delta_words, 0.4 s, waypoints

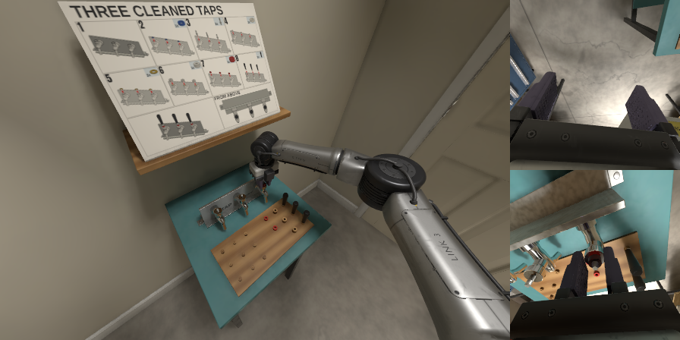R 32 495 445, 0 100 0, 89 0 45, 24. L -398 244 -10, 0 100 0, 95 0 32, 94. Base. Head -19 44. Camera 1419, 0 69 72, 100 0 0

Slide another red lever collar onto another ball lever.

R right 1 up 9 near 2 tipaway 0 open 5 B500500500
